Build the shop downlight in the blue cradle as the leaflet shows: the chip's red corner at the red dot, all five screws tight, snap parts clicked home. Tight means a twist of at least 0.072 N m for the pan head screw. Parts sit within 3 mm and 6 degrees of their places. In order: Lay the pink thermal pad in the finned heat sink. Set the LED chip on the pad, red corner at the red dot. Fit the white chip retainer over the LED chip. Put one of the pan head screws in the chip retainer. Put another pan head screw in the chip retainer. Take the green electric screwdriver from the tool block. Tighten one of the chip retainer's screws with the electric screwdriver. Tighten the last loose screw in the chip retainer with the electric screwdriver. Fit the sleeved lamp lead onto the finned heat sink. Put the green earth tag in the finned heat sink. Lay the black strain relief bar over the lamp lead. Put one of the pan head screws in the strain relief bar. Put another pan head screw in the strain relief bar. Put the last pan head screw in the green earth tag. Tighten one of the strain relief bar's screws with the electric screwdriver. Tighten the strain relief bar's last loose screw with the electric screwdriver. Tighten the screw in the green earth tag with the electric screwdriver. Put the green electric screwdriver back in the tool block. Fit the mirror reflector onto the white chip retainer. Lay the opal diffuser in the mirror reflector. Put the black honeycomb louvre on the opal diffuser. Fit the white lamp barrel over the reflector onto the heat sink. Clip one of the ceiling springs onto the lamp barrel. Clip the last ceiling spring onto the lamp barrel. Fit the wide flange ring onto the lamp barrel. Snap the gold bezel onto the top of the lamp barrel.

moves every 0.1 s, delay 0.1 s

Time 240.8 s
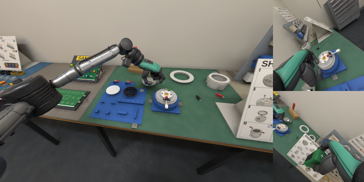C541 R631502281498600500500500600037t515518624i523570625m506570625r490543556l478542551e626523211 L518580348516599497402516514006t517469606i518438608m506457574r490460566l479461560e426548301 E511527

L494510498501506499500e499503499
hold
hold
L500500499
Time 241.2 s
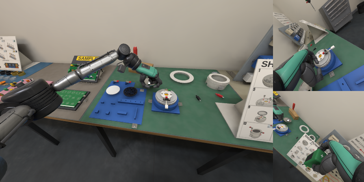C541 R631503281498600500500500600037t515518624i523570625m506570625r490543556l478542551e626523211 L517583348517598497403517519006t517469606i518438608m506457574r490460566l479461560e426549301 E511527

hold
Lt504498501i499497501m500500501
Lt524487502i498481509m500500514r500501505l500500501
Lt542470495i498451508m498471546r498491535l499500514
Lt542454482i505433493m496418544r493449554l492478540
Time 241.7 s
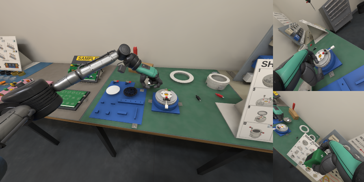C541 R631503281498600500500500600037t515518624i523570625m506570625r490543556l478542551e626523211 L517583348517599497403517519005t532462609i516425615m506458584r490461570l479461561e426549301 E511527

Lt522447470i507443481m499398514r492404530l483435536
Lt496454470i509469482m501425485r494412499l480422511
Li506490491r500451482l485442486
Lt491489493i504499499m501495495
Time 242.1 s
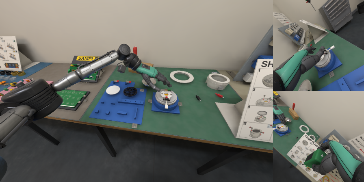C541 R631503281498600500500500600037t515518624i523570625m506570625r490543556l478542551e626523211 L517583348517599497403517519033t567408581i523360601m504359614r482375613l462403603e426549301 E511527

Lt497502504i503508508m500519511r501507505l499496496
Lt495512513i503515513m500576514r503554517l503518511
Lt487518517i502526519m501602476r506594490l513562511
Lt478520514i502520513m501578442r506584449l519579477
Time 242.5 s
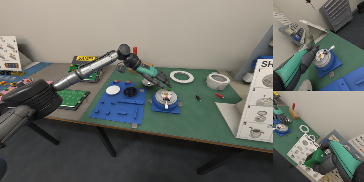C541 R631503281498600500500500600037t515518624i523570625m506570625r490543556l478542551e626523211 L517583348517599497403517519001t553404584i528370610m504406626r485398620l460393597e426549301 E511527

Lr504544443l515557453
Lt489507503i500507503l509520461
Lm500499493l503500482
Lt500502501r500499494
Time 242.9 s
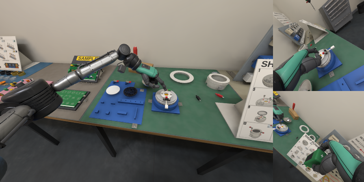C541 R631503281498600500500500600037t515518624i523570625m506570625r490543556l478542551e626523211 L517583348517599497403517519000t533420594i529387620m505460566r490464564l477464560e426549301 E511527

R495497502t500525494i499488497m500487495 L500503500t500502500l500499497
R488495506500501500500t501531492i499485496m500485494 L500510500r500500498
R476498513500502500500t501532492 L500516500r500499499
R464505519500503500500t502532492m499484494 L500517500499500500500
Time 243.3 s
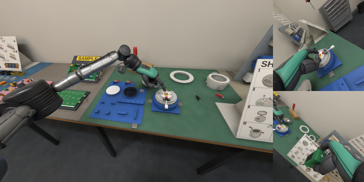C541 R628502282498600500501500600036t514518624i524569625m506570625r490543556l478542551e626522212 L517586348517599497403517519000t533422595i529390621m505460564r490463559l478463555e426551300 E511527

R456511523500504500500 L500514499
R453513525500504500500 L500510499
R453514525500505500500 L499508499
R453514525500505500500 L499506500
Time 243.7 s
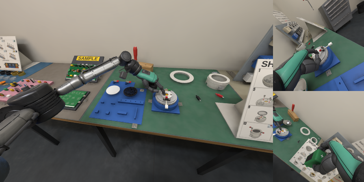C541 R611507292498600499506501600036t514518625i524569625m506570625r490543556l478542551e626521216 L517591348517598496403517519000t533422595i529389621m505460564r490462559l478463555e426553300 E511527

R453515526500504500500t504531491e497492515 L499506500i500502501
R453514527500504500500e496490518 Li499503501
R453514526500504500500e494488522 L500505500
R453514526500504501500e493489525 Li499505502
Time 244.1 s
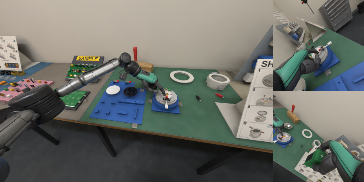C541 R594512301499600499512501599036t515518625i524569625m506570625r490543556l478542551e625518221 L517592348518598496404519519000t533422595i529387620m505460564r490462559l478463555e426553300 E511527

R453514526501504501500e490487528
R453515526501504500500e488487530 L500504499
R453515526500505500500e485486532 Li499506502
R453515526500505500500e481486535 Li499506502
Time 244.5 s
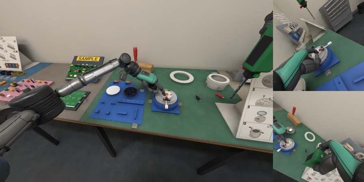C541 R573520313498600500518500598036t515519625i524569625m506570625r490543556l478542551e619512236 L517592348519598496404519519000t533422595i529388620m505460564r490462559l478463555e426554300 E511527

R454514527500504500500e479487535 Li499507503
R454515526500504500500e476488535
R453514526501504501500e473489535
R453515526501504501500e470491535 Li499507503
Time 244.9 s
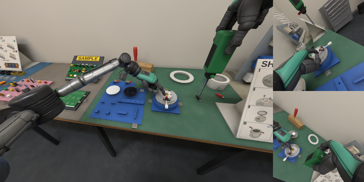C541 R556525322498600499523501597036t515519625i524569625m506570625r490543556l478542551e612508247 L517592348519598495404519519000t533422595i529388621m505460564r490462559l478463555e426554300 E511527

R454515526501504500500e468492533
R456516524500504500500e466493531
R465518519500503500500
R479519512501502500500 Li499508502
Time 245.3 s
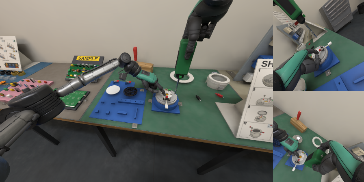C541 R535533333498600499530501596036t515519625i524569625m506570625r490543556l478542551e596504263 L517591348519598495404519519000t533422595i529389621m505460564r490462559l478463555e426553300 E511527

R493517505
R499508501
R500501500500500501500 Li499508503
hold
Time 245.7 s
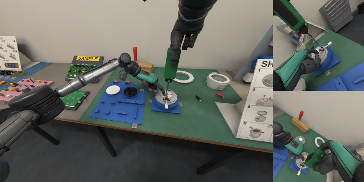C541 R532539335499600500531500595036t515518625i524569625m506570625r490543556l478542551e595506264 L517592348519598495404519519000t533422595i529389621m505460564r490462559l478463555e426554300 E511527

Li499508503
hold
hold
Li499509503
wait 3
R501499500 Li499509503
R502499500
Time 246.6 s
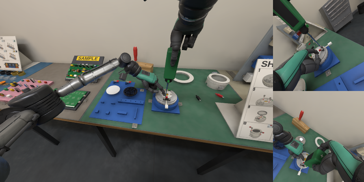C541 R531539335498600500531501595036t515519625i524569625m506570625r490543556l478542551e595506264 L517591348519598495404519519000t533422595i529390621m505460564r490462559l478463555e426554300 E511527

hold
Li499510503
hold
hold
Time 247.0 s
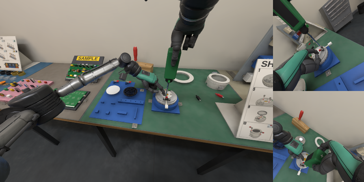C541 R532539335498600500531501595036t515519625i524569625m506570625r490543556l478542551e596506264 L517591348519598495404519519000t533422595i529390621m505460564r490462559l478463555e426554300 E511527

R500500500500500501500
R499502500501500502500
R499502500
R500502500
R500502500
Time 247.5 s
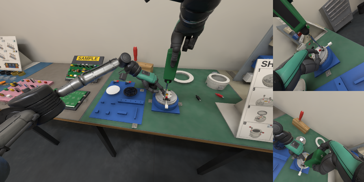C541 R532540335496600501531500595036t515519625i524569625m506570625r490543556l478542551e596507264 L517591348519598495404519519000t533422595i529390621m505460564r490462559l478463555e426554300 E511527

R500502500
R500503500
R500503500
R500504500
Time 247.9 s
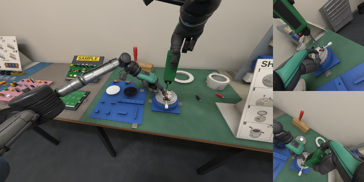C541 R532541335496600501531500595036t515518625i524569625m506570625r490543556l478542551e597507264 L517591348519598495404519519000t533422595i529390621m505460564r490462559l478463555e426554300 E511527

R500504500
R500505501
R500507501
Li500508503
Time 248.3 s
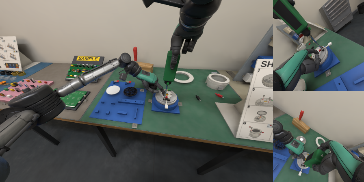C541 R532542335496600502531500595036t515518625i524569625m506570625r490543556l478542551e597508264 L517591348519598496404519519000t533422595i528390621m505460564r490462559l478463555e426554300 E511527

hold
hold
hold
hold
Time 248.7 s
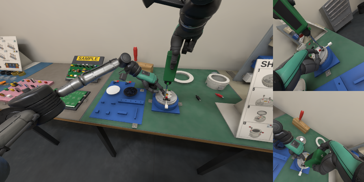C541 R532542335496600502531500595036t515518625i524569625m506570625r490543556l478542551e597508264 L517591348519598496404519519000t533422595i529390621m505460564r490462559l478463555e426554300 E511527

hold
hold
hold
R500507501 Li500509503
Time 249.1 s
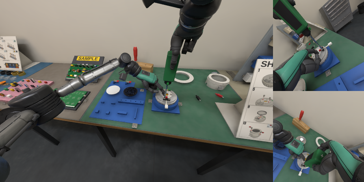C541 R532542335496600502531500595036t515518625i524569625m506570625r490543556l478542551e597508264 L517591348519598496404519519000t533422595i529390621m505460564r490462559l478463555e426554300 E511527

hold
hold
Rm500485495
hold
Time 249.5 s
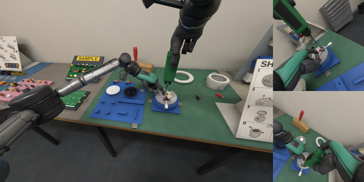C541 R532542335496600502531500595036t515518625i524569625m506570625r490543556l478542551e597508265 L517591348519598496404519518000t533422595i529390622m505460564r490462559l478463555e426554300 E511527

hold
hold
hold
hold
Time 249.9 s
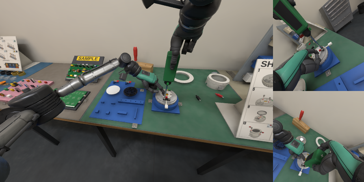C541 R532542335496600502531500595036t515518625i524569625m506570625r490543556l478542551e597508264 L517591348519598496404519518000t533422595i529390622m505460564r490462559l478463555e426554300 E511527

hold
Li499509502
hold
hold
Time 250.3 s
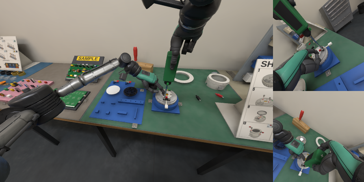C541 R532542335496600502531500595036t515518625i524569625m506570625r490543556l478542551e597508264 L517591348519598496404519519000t533422595i529391621m505460564r490462559l478463555e426554300 E511527

hold
R500506500 Li499509503
Li499510503
R500506501
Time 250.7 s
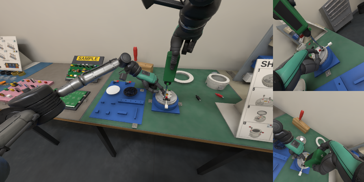C541 R532542335496600502531500595036t515518625i524569625m506570625r490543556l478542551e597508264 L517591348519598496404519519000t533422595i529390621m505460564r490462559l478463555e426554300 E511527

hold
R500506501
Li500510504
hold
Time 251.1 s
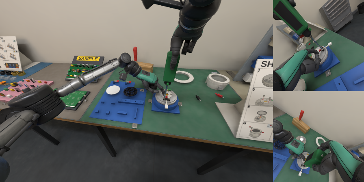C541 R532542335496600502531500595036t515518625i524569625m506570625r490543556l478542551e597508264 L517591348519598496404519519000t533422595i528391621m505460564r490462559l478463555e426554300 E511527

Li500509504
hold
Li500508503
hold
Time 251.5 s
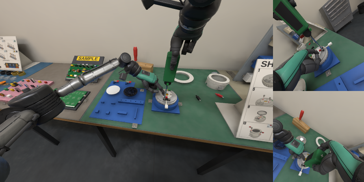C541 R532542335496600502531500595036t515518625i524569625m506570625r490543556l478542551e597508265 L517591348519598496404519519000t533422595i529390622m505460564r490462559l478463555e426554300 E511527

hold
Li499508502
hold
hold
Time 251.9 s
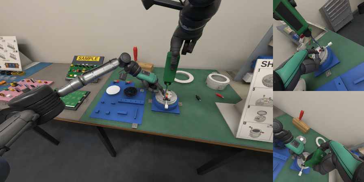C541 R532542335496600502531500595036t515518625i524569625m506570625r490543556l478542551e597508264 L517591348519598496404519519000t533422595i529390622m505460564r490462559l478463555e426554300 E511527

Li499509502
hold
hold
hold
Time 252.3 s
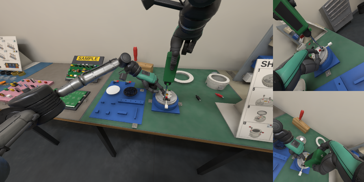C541 R532543335496600502531500595036t515518625i524569625m506570625r490543556l478542551e597508264 L517591348519598496404519519000t533422595i529391621m505460564r490462559l478463555e426554300 E511527

hold
hold
hold
Li500509503
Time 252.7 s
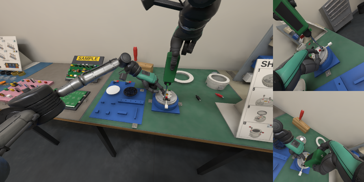C541 R532543335496600502531500595036t514519625i524569625m507570625r490543556l478542551e597508264 L517591348519598496404519519000t533422595i529391621m505460564r490462559l478463555e426554300 E511527

Rt505531491
hold
hold
Rt508532491
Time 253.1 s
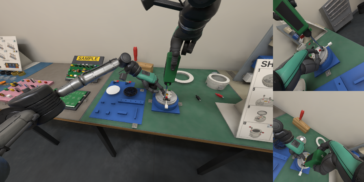C541 R532543335496600502530500595036t512519624i524568625m507571626r490543556l478542551e597508264 L517591348519598496404519519000t533422595i529390621m505460564r490462559l478463555e426554300 E511527

hold
Rt512532491m498483494
Rt514532491
Rt516532491
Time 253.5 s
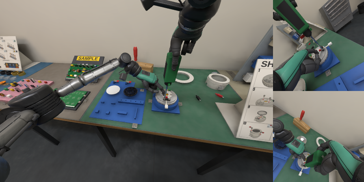C541 R531543335496600502529499596036t508519624i524567625m507571626r490543556l478542551e597508264 L517591348519598496404519519000t533422595i529390621m505460564r490462559l478463555e426554300 E511527

hold
Rt518532491
hold
Rt519533490 Li499509504
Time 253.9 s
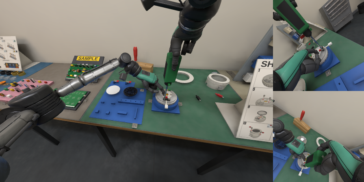C541 R531543335496600502529499596036t509519624i524567625m507571626r490543556l478542551e597509264 L517591348519598496404519519000t533422595i529390621m505460564r490462559l478463555e426554300 E511527

hold
Rt520533490m498482493
Li499507503
R501504501499501500500
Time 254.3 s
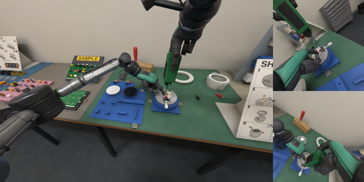C541 R532543335496600502529500596036t510518624i524567625m507571625r490543556l478542551e598509264 L517591348519598496404519519000t533422595i529390622m505460564r490462559l478463555e426554300 E511527

R500502501499496500500 Li499508503
R500500501499492500500 Li499508502
R500499501499489500500
R499498501500488500500t513533490i497485496m499485495e505501496 Li500507502
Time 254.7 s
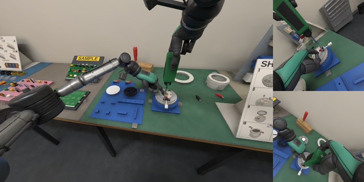C541 R532543335496600500520500598036t518518625i524569625m506569625r490543556l478542551e599509264 L517591348519598495404520519000t533422595i529390622m505460564r490462559l478463555e426554300 E511527

R499497501500488500500t507532490m499487495 Li500507502
R500497500500490501500 Li499507502
Rt501532491m500489496 Li499507501
Li499508502
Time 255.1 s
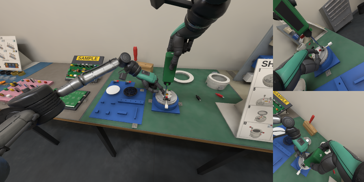C541 R531542335496600500504500600035t525519625i522570626m505567625r490543556l478542551e601511262 L517591348519598495404519519000t533422595i529390621m505460564r490462559l478463555e426553300 E511527

R500497500500500500500t498532491
Li499509503
Rt497531491
R500499500t497530492
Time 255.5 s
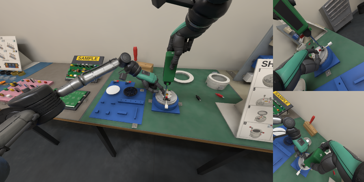C541 R531542335496600500503500600035t523519625i522570626m505568625r490543556l478542551e602511262 L517591348519598495404519519000t533422595i529390621m505460564r490462559l478463555e426553300 E511527

Rt495525494i500487496m500491497 Li498509503
R500499500499498500500t495521495i500489497m500493497
R500498500499497500500t496518497i500491498m500494498
R500497501500496500500t498516497i500492498 Li499509503
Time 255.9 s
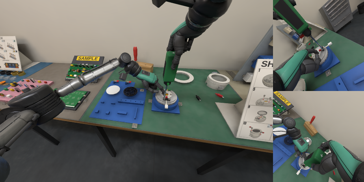C541 R531542335496600499501501600037t518518625i523570625m505570626r490543556l478542551e602511262 L517591348519598496404519519000t533422595i529390621m505460564r490462559l478463555e426553300 E511527

R500497501500495500500t499515497m500493498
R500497500500495500500t500514497i500493498m500494498
R500498500500495500500t499513498i500494499
R499498500500495500500
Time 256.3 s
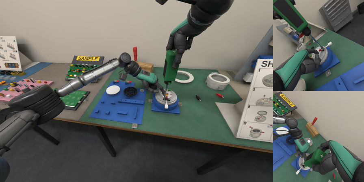C541 R531541335496600499495500600038t517518625i524570625m505570626r490543556l478542551e602512261 L517591348519598495404519519000t533422595i529390621m505460564r490462559l478463555e426553300 E511527

R499498501500496500500t499513498
R500497500500497500500m500495498
R500497500500498500500t500512498i499495499
R500498500
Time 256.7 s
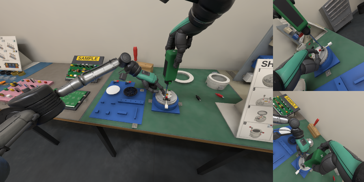C541 R531540335496600499490500599038t516518625i524570625m506570626r490543556l478542551e603512261 L517591348519598495404519519000t533422595i529390621m505460564r490462559l478463555e426554300 E511527

Li499509504
hold
hold
R501495500500501500500t500515497i500493498m500493498l500500501 Li499509503
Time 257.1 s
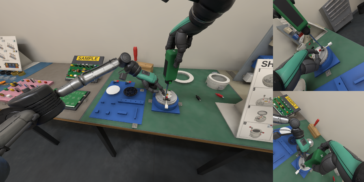C541 R531540335496600499490500599038t516518625i523570625m505570626r490543556l478542551e603512261 L517591348519598495404520519000t533422595i529390622m505460564r490462559l478463555e426553300 E511527

R502491500500503500500t501524494i499489497m500489496r500499501 Li499510503
R504491500500508500500t502532491i499485496m500485495
R506495499500513500500
R507498498500516500500i498485496r500501499e497491498 Li499508502
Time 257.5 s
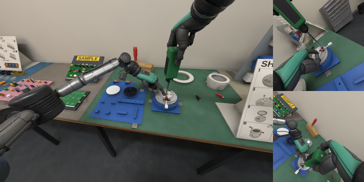C541 R533538335496600500500500600036t515519625i524570625m506570626r490542557l478542552e602510261 L517591348519598495404520519000t533422595i529391622m505460564r490462559l478463555e426554300 E511527

R508499498500518500500l501500499e497491498 Li499507502
R508501499500517500500e497493499
R508503499500516500500 Li499508502
R506503499500512500500
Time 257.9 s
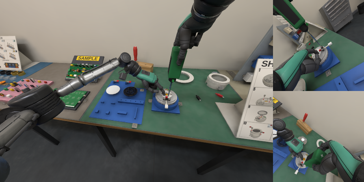C541 R536538334496600501521500598036t516519625i524570625m506570626r490543556l478542551e601508261 L517591348519598495404519519000t533422595i529390621m505460564r490462559l478463555e426553300 E511527

R504501499500508500500
R502500500500504500500
hold
hold
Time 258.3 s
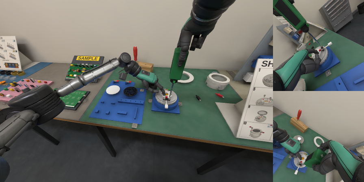C541 R537539334496600501531500595036t516519625i524570625m506570626r490543556l478542551e600507261 L517591348519598495404519519000t533422595i529390621m505460564r490462559l478463555e426553300 E511527

hold
hold
Li499508503
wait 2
R500500500500500499500
R500501500
R500502500
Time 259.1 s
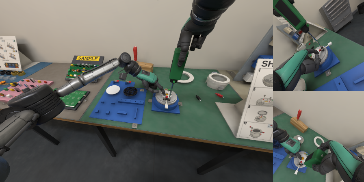C541 R537539334496600501531500595036t516519625i524570625m506570626r490543556l478542551e600507261 L517591348519598495404519519000t533422595i529390621m505460564r490462559l478463555e426553300 E511527

R500502500 Li499509503
R500502500
R500502500
R500503500
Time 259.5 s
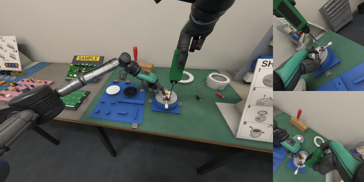C541 R537540334497600501531500595036t516519625i524570625m506570626r490543556l478542551e600508261 L517591348519598495404519519000t533422595i529390621m505460564r490462559l478463555e426553300 E511527

R500503500
R500504500
R500505500500500500500
R500506501
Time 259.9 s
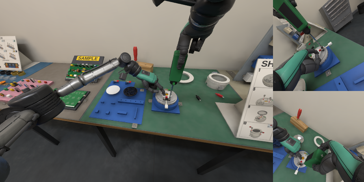C541 R537541334497600502531499595036t516519625i524570625m506570626r490543556l478542551e601508261 L517591348519598496404519519000t533422595i529390621m505460564r490462559l478463555e426554300 E511527

R500508501
hold
hold
hold
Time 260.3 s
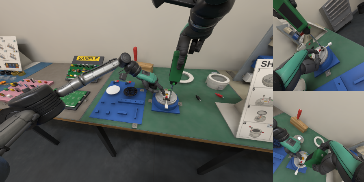C541 R537542334497600502531499595036t515519625i524570625m506570625r490543556l478542551e601509261 L517591348519598496404519519000t533422595i528390621m505460564r490462559l478463555e426554300 E511527

hold
hold
hold
hold
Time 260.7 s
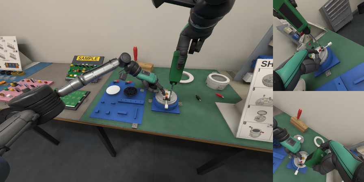C541 R537542334497600502531499595036t515519625i524570625m506570625r490543556l478542551e601509261 L517591348519598496404519519000t533422595i528390621m505460564r490462559l478463555e426554300 E511527

hold
hold
R500507501
hold
